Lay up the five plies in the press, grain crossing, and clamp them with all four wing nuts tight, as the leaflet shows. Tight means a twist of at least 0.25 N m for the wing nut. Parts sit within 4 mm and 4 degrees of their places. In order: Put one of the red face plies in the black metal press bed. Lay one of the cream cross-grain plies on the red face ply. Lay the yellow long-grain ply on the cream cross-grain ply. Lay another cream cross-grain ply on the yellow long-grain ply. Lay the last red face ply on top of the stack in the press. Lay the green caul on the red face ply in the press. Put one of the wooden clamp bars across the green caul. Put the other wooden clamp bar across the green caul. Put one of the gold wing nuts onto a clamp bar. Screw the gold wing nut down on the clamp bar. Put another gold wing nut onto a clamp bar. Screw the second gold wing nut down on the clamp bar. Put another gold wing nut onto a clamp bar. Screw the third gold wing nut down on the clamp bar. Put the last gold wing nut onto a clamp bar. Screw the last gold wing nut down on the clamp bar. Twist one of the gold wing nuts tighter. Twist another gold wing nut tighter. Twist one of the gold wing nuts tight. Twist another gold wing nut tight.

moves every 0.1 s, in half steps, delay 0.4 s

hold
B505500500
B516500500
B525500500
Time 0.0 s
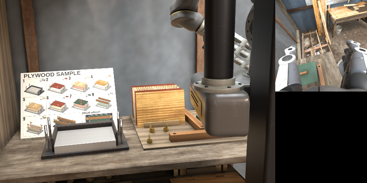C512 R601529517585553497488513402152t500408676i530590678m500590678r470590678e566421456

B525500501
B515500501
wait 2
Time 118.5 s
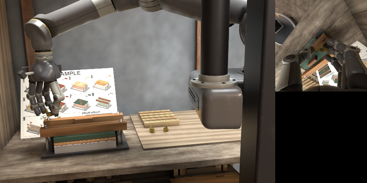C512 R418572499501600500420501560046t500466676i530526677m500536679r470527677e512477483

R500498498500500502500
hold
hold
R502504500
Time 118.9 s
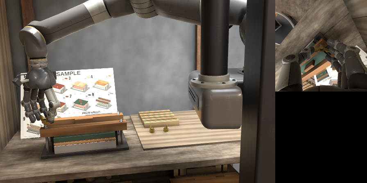C512 R417576498501600500419500559046t500466676i530526677m500536679r470527677e510480482

R502510500
R502512502
R502508502
R500506500
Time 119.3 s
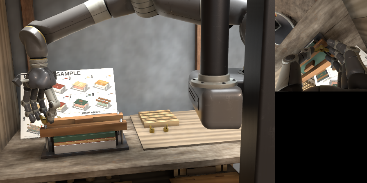C512 R416576498500600500419500559046t500466676i530526677m500536679r470527677e510480483

R500506498
R500506498
R500506500
hold
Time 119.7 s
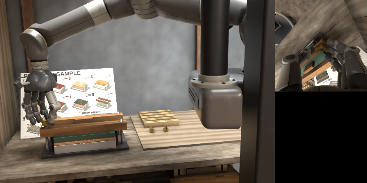C512 R417579498500600500419500559046t500466676i530526677m500536679r470527677e510481483

hold
R500502500500542500500e491486486
R500502500500586500500e479468465
R500502498500602500500e469462451
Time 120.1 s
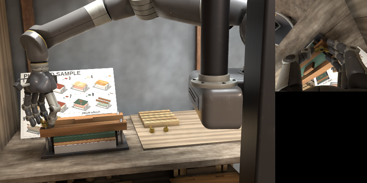C512 R417580498500600500419500559046t500466676i530526677m500536679r470527677e510482483

R498502498500606500500e469464443
R498500500500604500500e470474445
R498500500500602500500t500507499i500499500m500487497r500499500
R500500500500602500500
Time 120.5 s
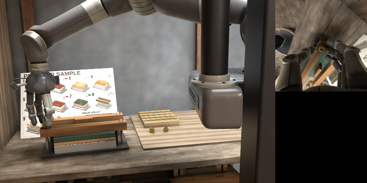C512 R417580498500600500459500591046t500467676i530526677m500536679r470527677e506476476

R500500502500598500500
R498500500500568500500
R500500500502528500500
hold
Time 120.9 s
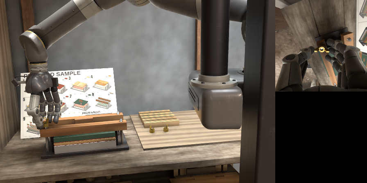C512 R416580498500600500537500593046t500466676i530526677m500535679r470526677e502472468

R500500498500500500500
Rm500489498
R500502500t500503499m500495499
Rt500499500m500501500
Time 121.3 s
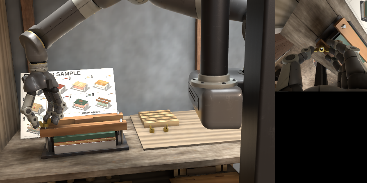C512 R416580498500600500564500577046t500466676i530526677m500535679r470526677e501472466

Rt500498500i500502500m500501500r500502500
Rt500497500i500504500m500502500r500504500
Rt500496500i500505500m500503500r500505500
Rt500490500i500513501m500509500r500513501
Rt500493500i500512501m500506500
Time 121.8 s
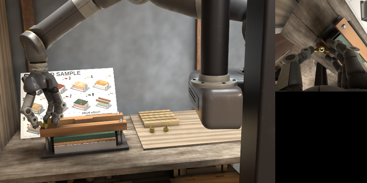C512 R416580498500600500564500577049t500465676i530526677m500537679r470526677e501472466

Rm500502500r500509501
Ri500505500m500498499
Rr500502500
R517494495507500493500
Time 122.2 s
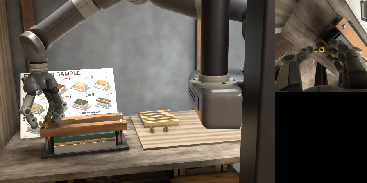C512 R416580498500600500564500577062t500458676i530537678m500544679r470537678e501472466

R539488490517500485500
R542490496517500487500
R530494514507500493500
R498500530
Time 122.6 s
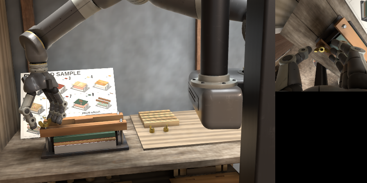C512 R416580498501600501564499577062t500457676i530541678m500542678r470541678e501472466

R463502529
R458502534
R477500552
R513500558
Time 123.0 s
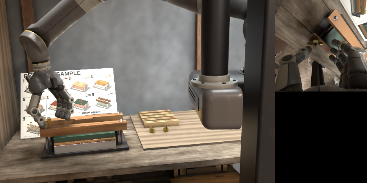C512 R423578499508599510564488576061t500457676i530542678m500541678r470541678e501466462

R543500548
R558498516
R561500482
R538500453t500503499
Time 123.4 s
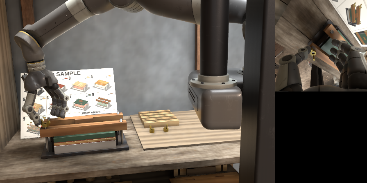C512 R418579510508599509563488576064t500455676i530542678m500541678r470541678e498478465

R509500436
R475502442
R448502463
R442502496t500497501
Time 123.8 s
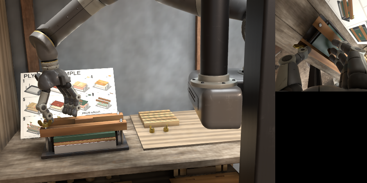C512 R429579508507599509564488576061t500457676i530542678m500541678r470541678e504465466

R449502530t500496501
R477500552t500496501
R508500561
R538500545
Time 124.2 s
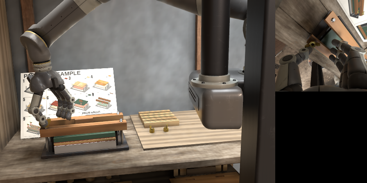C512 R420579501508599509564488576059t500459675i530542678m500541678r470541678e499471462

R559500520
R558498485t500503500
R545500452
R513500437t500503499e508464483
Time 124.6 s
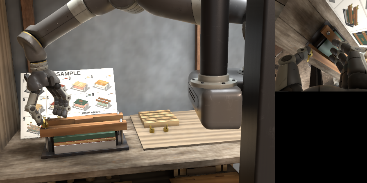C512 R420579512508599509563488576065t500453676i530542678m500541678r470541678e499477466

R478502438
R451502461
R438502492
R450502525t500497501
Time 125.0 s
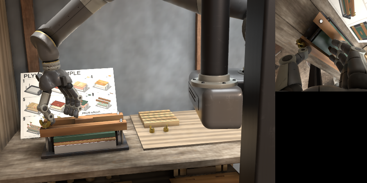C512 R429579507507599510564488576061t500457676i530542678m500541678r470541678e504466466

R471502551t500497501
R506502558t500498501
R539502551
R554498523
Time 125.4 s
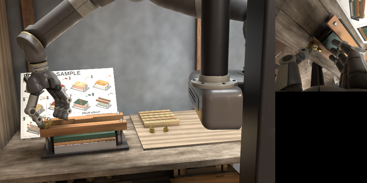C512 R418579503508599509563488576061t500457675i530542678m500541678r470541678e498474462

R559498490
R544500456t500503499
R519500437t500503499
R484500440
